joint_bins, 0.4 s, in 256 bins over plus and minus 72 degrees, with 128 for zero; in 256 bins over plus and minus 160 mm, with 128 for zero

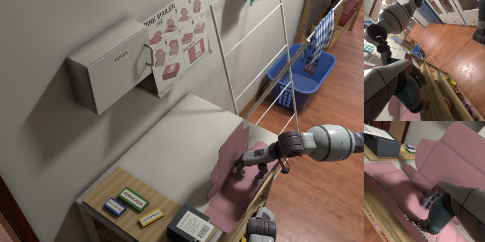R joints 27 33 -41 116 16 -69 31, 564 -81 803, 2 0 -100, 94 34 2, 41, tips 20 27 153, 30 89 154, 6 89 154. L joints 42 61 -69 125 48 -37 -32, 437 128 808, 35 1 -94, -3 100 0, 43, tips 22 -26 153, 30 -89 155, 5 -90 155. Torso joints 543. Base. Camera 249 826 2094, 41 -55 -73, -80 -60 0

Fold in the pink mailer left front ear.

128 128 128 128 128 128 128 91 129 128 128 128 128 128 128 128 128 128 128 128 128 128 128 128 92 128 128 128 128 128 128 128 128 128 128 128 128 128
